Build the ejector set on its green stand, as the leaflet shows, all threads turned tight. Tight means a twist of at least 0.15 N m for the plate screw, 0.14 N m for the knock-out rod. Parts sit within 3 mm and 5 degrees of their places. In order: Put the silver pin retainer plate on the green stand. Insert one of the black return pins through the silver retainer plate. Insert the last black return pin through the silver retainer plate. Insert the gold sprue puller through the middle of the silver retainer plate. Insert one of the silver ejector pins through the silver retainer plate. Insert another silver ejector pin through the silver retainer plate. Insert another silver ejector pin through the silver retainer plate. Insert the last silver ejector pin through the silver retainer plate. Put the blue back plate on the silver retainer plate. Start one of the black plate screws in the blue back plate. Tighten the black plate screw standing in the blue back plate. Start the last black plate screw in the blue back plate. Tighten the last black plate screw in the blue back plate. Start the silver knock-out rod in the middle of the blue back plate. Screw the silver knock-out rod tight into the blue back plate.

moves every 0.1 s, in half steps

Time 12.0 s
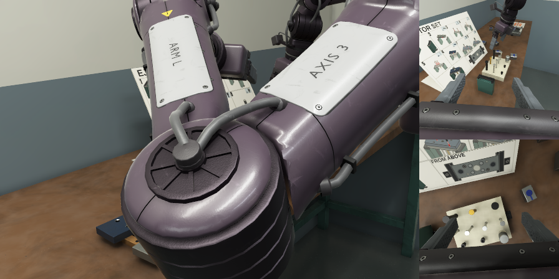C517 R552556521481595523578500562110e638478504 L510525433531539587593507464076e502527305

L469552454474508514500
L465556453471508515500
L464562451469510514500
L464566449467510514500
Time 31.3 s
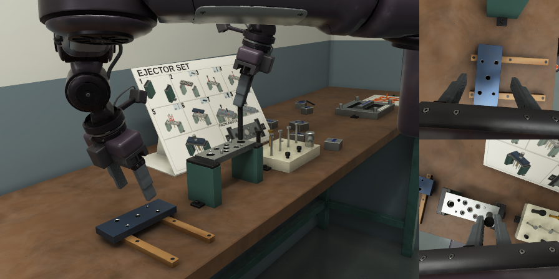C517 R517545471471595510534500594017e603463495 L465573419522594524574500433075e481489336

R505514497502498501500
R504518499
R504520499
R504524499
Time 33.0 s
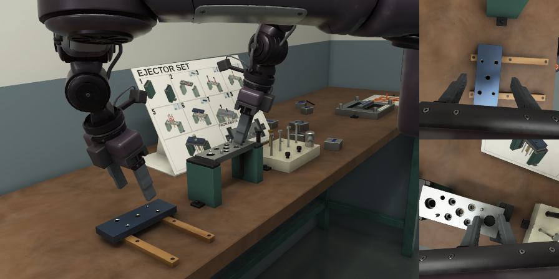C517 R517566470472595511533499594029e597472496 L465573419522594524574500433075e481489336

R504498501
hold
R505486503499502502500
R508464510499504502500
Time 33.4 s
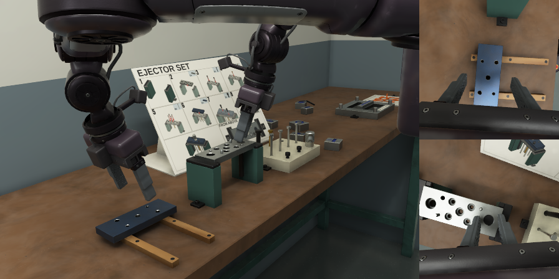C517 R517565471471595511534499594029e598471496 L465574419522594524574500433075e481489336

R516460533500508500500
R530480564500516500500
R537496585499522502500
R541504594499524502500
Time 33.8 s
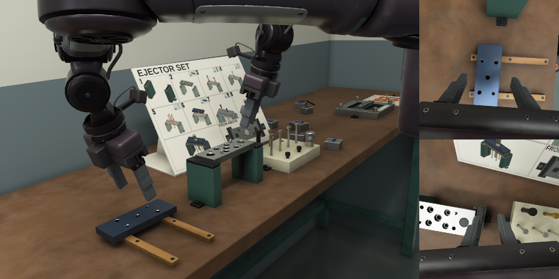C517 R523560486472595515546500589029e607471500 L465573419522594524574500433075e481489336

R541504594500524500500e546506514
R540506590500524500500e541506511
R532514573500520500500e531510508
R523532546502512501500
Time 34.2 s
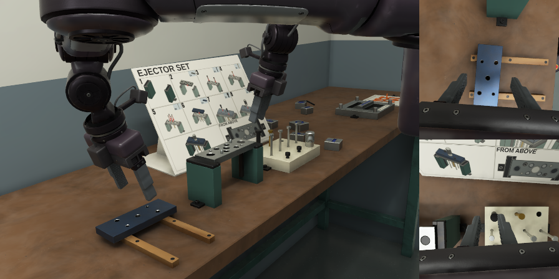C517 R531563503475595518559500580029e617472502 L466574419522594524574500433075e481489336

R511540522502506501500
R504538507
R501526498
R503512497
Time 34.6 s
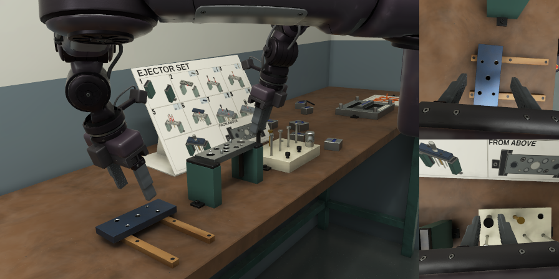C517 R531570505475595519561500579029e617476503 L465573419522594524574500433075e481489336

hold
hold
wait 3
R501498498
hold
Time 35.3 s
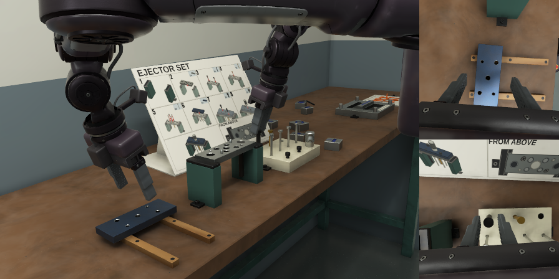C517 R531570505475595519561500579029e617476503 L465573419522594524574500433075e481489336

hold
hold
R502498499500500500471
hold
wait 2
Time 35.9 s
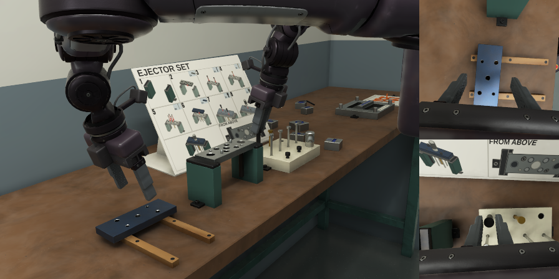C517 R531570505475595519561500579018e617476503 L465573419522594524574500433075e481489336

hold
hold
R502486499
R502460499
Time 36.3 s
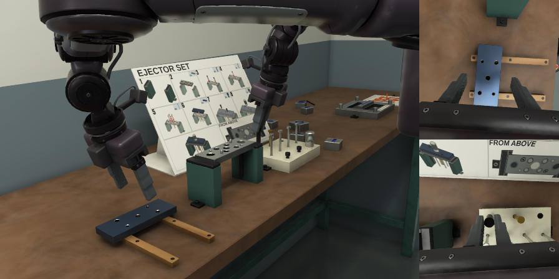C517 R531568505475595519561500579017e617476503 L465574419522594524574500433075e481489336

R502432501
R502412499
R500404494
R492402485500496500500e497460487
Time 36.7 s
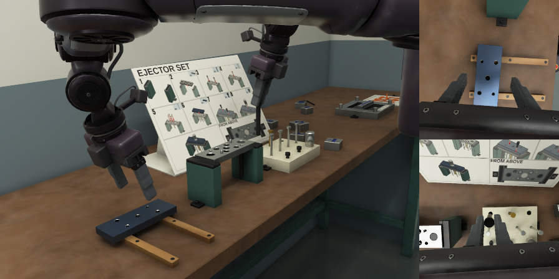C517 R531549504475595519560500580017e620469502 L466573419522594524574500433075e481489336

R479422463500490500500e482458483
R464454434500482500500
R453482415500478500500
R448494409500476500500
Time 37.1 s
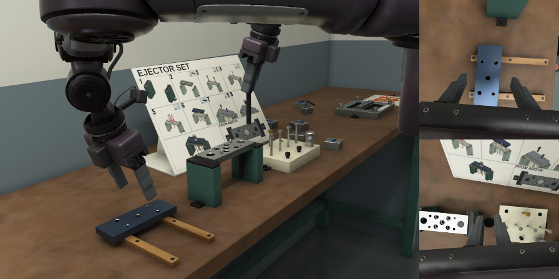C517 R522540490472595516549500587017e614463498 L465573419522594524574500433075e481489336

R448498409500476500500
R448498409499476502500
R450498408499476502500e434490468
R450496408500476500500
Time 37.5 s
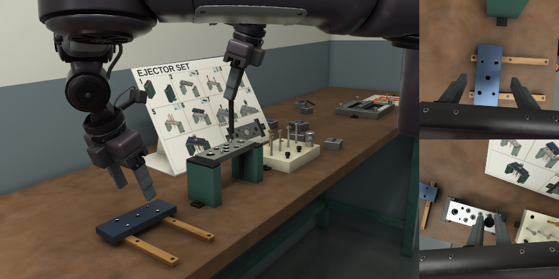C517 R510540469470595511532499595017e600461493 L465574419522594524574500433075e481489336

R450496410500476500500
R450498410499476502500
R458506424499480502500
R474522450500486500500
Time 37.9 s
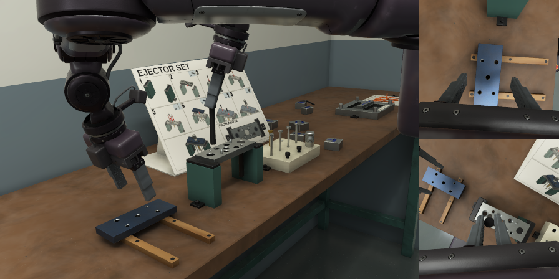C517 R500542451469595506516499599017e586460484 L465574419522594524574500433075e481489336

R488524474
R500510494499498502500
R504500501
hold
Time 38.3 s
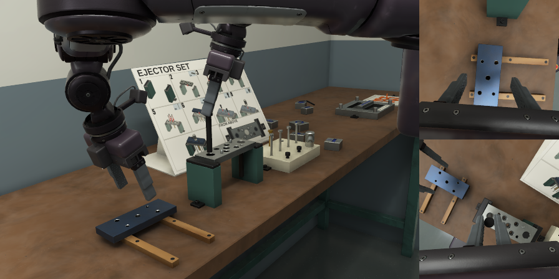C517 R499544450468595505514500599017e584462483 L465573419522594524574500433075e481489336

hold
R504506499
R504514499501500498500
R504516499
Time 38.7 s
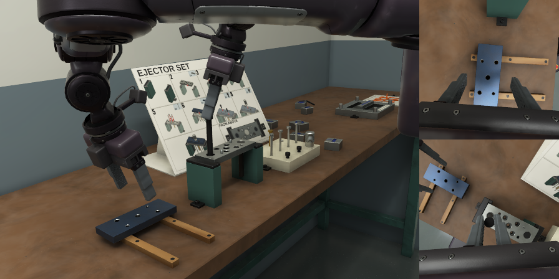C517 R499546449469595505514499599017e583463483 L465573419522594524574500433075e481489336

R504518499
R504526499
R504538499
R504554499
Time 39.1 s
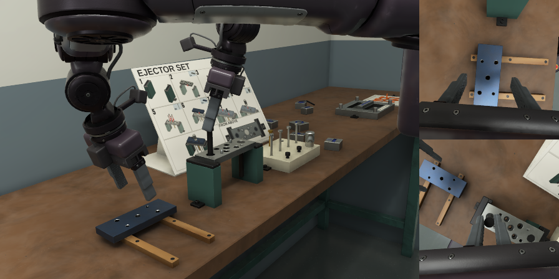C517 R499554449469595505514499599017e581466483 L465573419522594524574500433075e481489336

R504564499e484530500
R502558499
R502542499
R504520499
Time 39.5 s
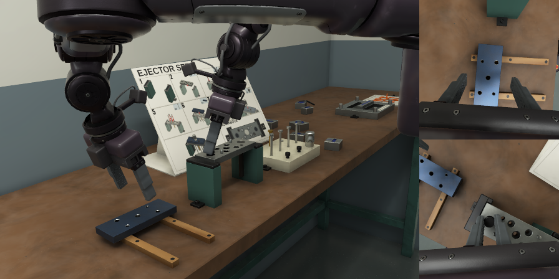C517 R499565450469595505514499599017e579471483 L465574419522594524574500433075e481489336

hold
hold
R502498499500500500510
R502498499500500500508
hold
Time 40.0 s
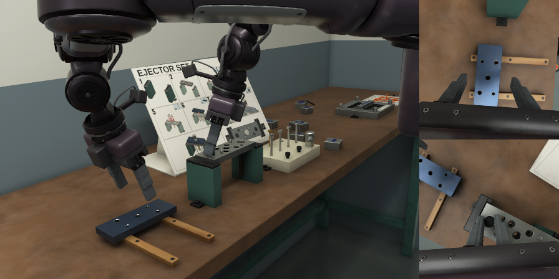C517 R499566450469595506514499599017e578472483 L465573419522594524574500433075e481489336

hold
hold
hold
R505494503
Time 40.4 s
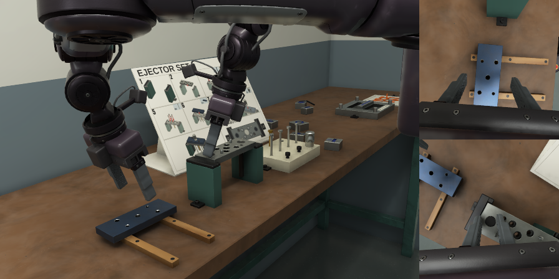C517 R499566449469595505514499599025e578472483 L465573419522594524574500433075e481489336

R509474511500502500500
R517456523500506500500
R534466549500514500500
R552488576500520500500
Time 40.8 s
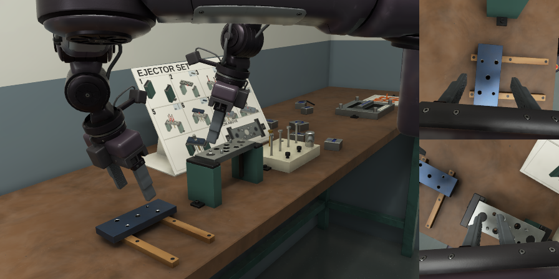C517 R502559455470595507520499598025e584469486 L465574419522594525574500433075e481489336

R559502588498524499500
R558502590498524499500e562500538
R559502588500524500500e562496531
R559500587500524500500
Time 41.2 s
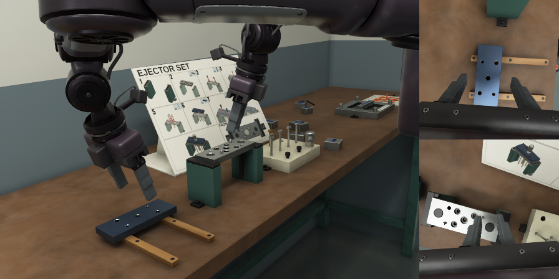C517 R515560475471595512537500593025e598468495 L465574419522594524574500433075e481489336

R559502587500524500500
R559502588500526500500
R558502590500526500500
R559502588500524500500
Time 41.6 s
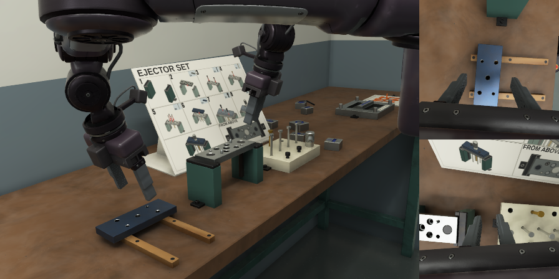C517 R525560492473595516552500585025e613471501 L465573419522594524574500433075e481489336

R559502588500524500500e555508511
R558502584500524500500e550506507
R549516571500520500500
R537532554500514500500
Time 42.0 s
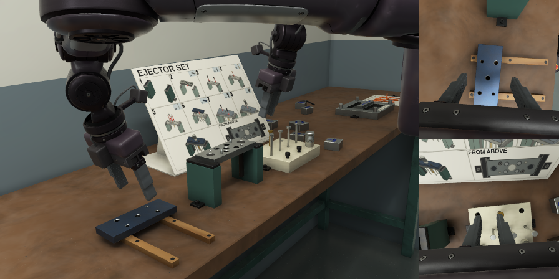C517 R539562513477595520568501574025e626473503 L466573419522594524574500433075e481489336

R519540528500508500500
R506538508
R501536496
R501532496
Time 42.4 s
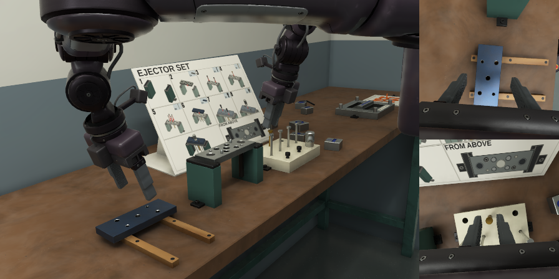C517 R541571516478595521570501571025e626477504 L465574419522594524574500433075e481489336

R502518499502500501500
hold
hold
R501498498
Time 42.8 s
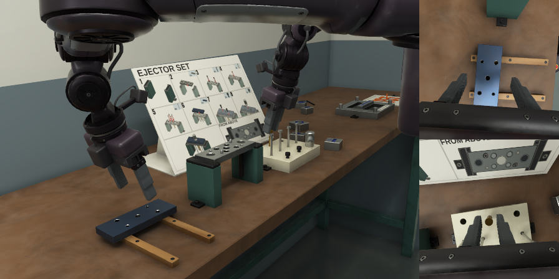C517 R541574516478595521570501571025e626478505 L466573419522594524574500433075e481489336

R501498498500500500475
hold
hold
hold
hold
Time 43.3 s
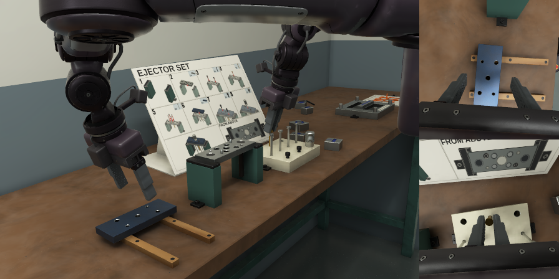C517 R541574516478595521570501571013e625478505 L465573419522594524574500433075e481489336

hold
R502494499
R502472499
R502446501
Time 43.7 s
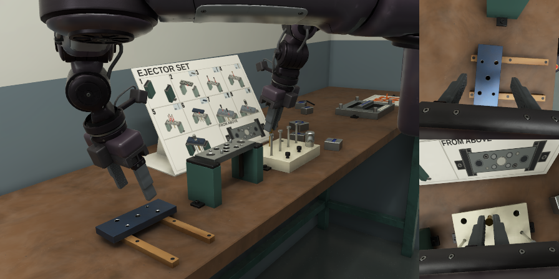C517 R541573516478595521570500571013e626478505 L465573419522594524574500433075e481489336

R502422499e506464491
R501406496
R495402486500498500500
R486410474500492500500
